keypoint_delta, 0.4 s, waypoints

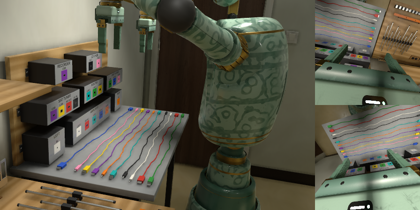R -39 152 1327, 0 100 0, -23 0 -97, 110. L -140 115 964, 0 100 0, -23 0 -97, 110. Base. Camera 531, 2 29 96, 100 -7 0

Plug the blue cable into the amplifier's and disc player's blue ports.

R498502505505503493501498494 L500502500 B500500500
